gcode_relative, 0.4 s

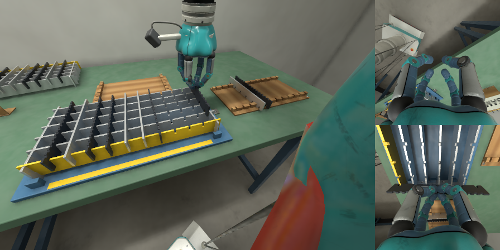R 355 -293 106, 5 -2 -100, 34 -94 4, 3, tips 0 -8 122, 8 0 122, 0 8 122, -8 0 122. L 381 370 165, 0 0 -100, 30 95 0, 27, tips 0 21 123, 20 0 123, 0 -20 123, -20 0 123. Base. Head -44 44. Camera 135 -57 269, 52 -50 -69, -70 -72 0

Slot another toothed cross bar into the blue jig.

T1 G91 G1 X19.4 Y63.0 Z-3.7 A-0.9 B-0.5 C0.1 S0.0
T2 G91 G1 X0.0 Y0.0 Z0.0 A0.0 B0.0 C0.0 S27.5
